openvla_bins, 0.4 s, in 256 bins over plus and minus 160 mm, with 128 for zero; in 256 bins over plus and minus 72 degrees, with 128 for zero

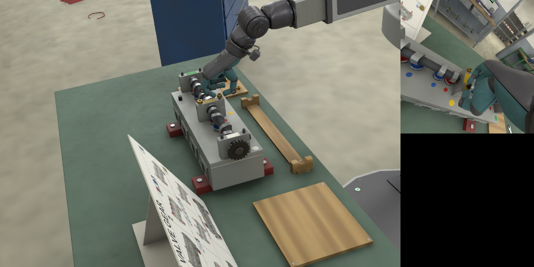R 55 -102 1422, 12 82 56, -99 16 -1, 3, tips 17 32 104, 18 64 105, 7 35 84, -8 30 74, -17 31 65. Base. Camera 850, -12 -83 -55

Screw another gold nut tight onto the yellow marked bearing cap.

126 128 128 118 58 82 9 128 128 128 128 128 128 128 128 128 128 128 130 127 129 130 128 128 128
